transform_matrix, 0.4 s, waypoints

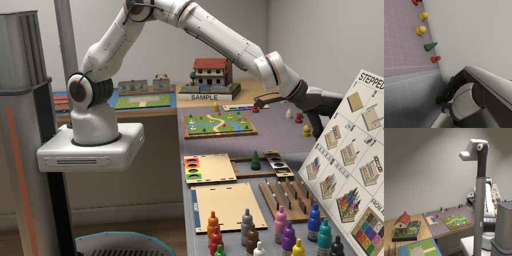R 814 -234 40, 36 -35 -86, 78 62 8, 16, tips 22 48 177, 33 86 178, 9 85 178, -14 57 94, -30 56 85. Base. Camera 542 -1332 464, -11 95 -30, 99 10 -5
matrix: -0.507 0.781 0.364 0.814 0.704 0.619 -0.349 -0.234 -0.498 0.079 -0.864 0.040; gripper: 0.016; thumb: 0.022 0.048 0.177; index: 0.033 0.086 0.178; middle: 0.009 0.085 0.178; ring: -0.014 0.057 0.094; little: -0.030 0.056 0.085
base: 0.000 0.000 0.000

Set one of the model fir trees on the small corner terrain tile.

matrix: -0.506 0.781 0.366 0.814 0.703 0.619 -0.349 -0.234 -0.499 0.080 -0.863 0.030; gripper: 0.000; thumb: 0.022 0.053 0.176; index: 0.034 0.082 0.178; middle: 0.009 0.082 0.177; ring: -0.014 0.057 0.093; little: -0.030 0.056 0.084
